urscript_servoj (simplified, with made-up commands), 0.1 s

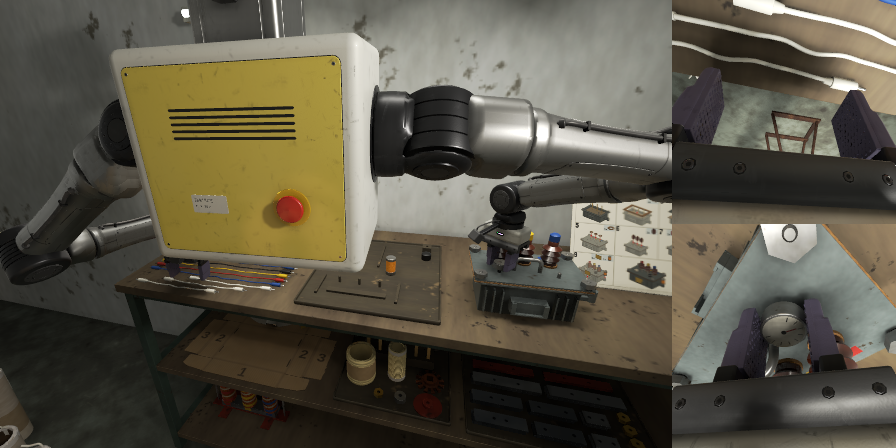R joints 55 79 -84 114 72 -67 81, 376 -435 137, 0 0 -100, 67 74 0, 35. L joints -18 53 -3 114 49 -85 21, 311 441 60, 0 0 -100, 0 -100 0, 94. Torso joints 465. Base. Camera -451 -207 573, 90 22 -38, 22 -97 -4
right: servoj([0.9530, 1.3743, -1.4587, 1.9855, 1.2487, -1.1767, 1.4094])
right: rq_move(161)
left: servoj([-0.3104, 0.9310, -0.0487, 1.9939, 0.8488, -1.4922, 0.3653])
left: rq_move(0)
set_torso([0.465])
set_base([0.000, 0.000, 0.0000])

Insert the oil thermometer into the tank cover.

right: servoj([0.9452, 1.3683, -1.4618, 1.9773, 1.2418, -1.1673, 1.4097])
right: rq_move(172)
set_base([0.000, 0.000, 0.0003])
